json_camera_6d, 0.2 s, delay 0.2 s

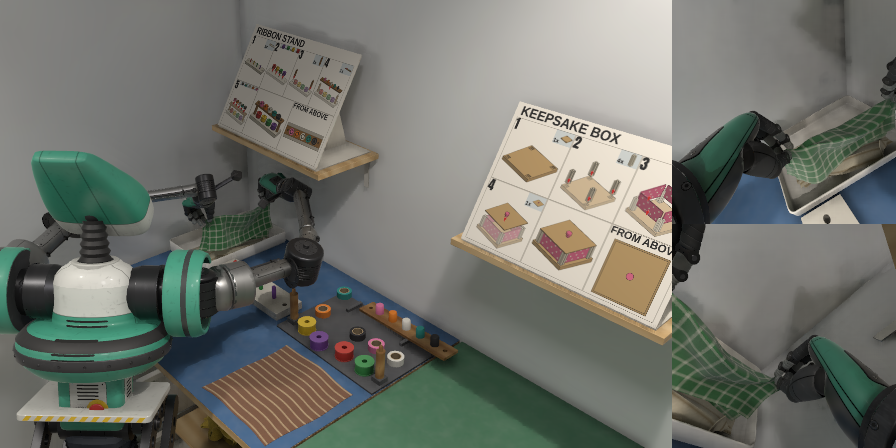R -218 -76 2282, -21 49 85, -55 -78 31, 0, tips 16 42 123, 21 53 126, 4 52 124, -13 47 122, -28 49 110. L -372 -16 2170, 11 71 69, 59 51 -63, 0, tips 15 -45 122, 23 -57 126, 3 -55 125, -13 -50 122, -28 -52 109. Base. Camera 1165, 1 -88 -47
{"right": {"position": [-0.218, -0.076, 2.282], "rotation": [-0.810, 0.396, -0.433, -0.547, -0.777, 0.313], "gripper": 0.000, "thumb": [0.016, 0.042, 0.123], "index": [0.021, 0.053, 0.126], "middle": [0.004, 0.052, 0.124], "ring": [-0.013, 0.047, 0.122], "little": [-0.028, 0.049, 0.110]}, "left": {"position": [-0.372, -0.016, 2.170], "rotation": [0.799, -0.479, 0.363, 0.590, 0.510, -0.626], "gripper": 0.000, "thumb": [0.015, -0.045, 0.122], "index": [0.023, -0.057, 0.126], "middle": [0.003, -0.055, 0.125], "ring": [-0.013, -0.050, 0.122], "little": [-0.028, -0.052, 0.109]}, "base": [0.000, 0.000, 0.000]}

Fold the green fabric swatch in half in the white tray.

{"right": {"position": [-0.221, -0.063, 2.292], "rotation": [-0.808, 0.394, -0.437, -0.552, -0.766, 0.329], "gripper": 0.000, "thumb": [0.017, 0.055, 0.118], "index": [0.020, 0.042, 0.122], "middle": [0.004, 0.049, 0.123], "ring": [-0.013, 0.047, 0.122], "little": [-0.027, 0.050, 0.110]}, "left": {"position": [-0.372, -0.007, 2.175], "rotation": [0.799, -0.479, 0.363, 0.590, 0.511, -0.625], "gripper": 0.000, "thumb": [0.019, -0.069, 0.109], "index": [0.020, -0.040, 0.118], "middle": [0.004, -0.046, 0.121], "ring": [-0.013, -0.050, 0.122], "little": [-0.028, -0.052, 0.109]}, "base": [0.000, 0.000, 0.000]}
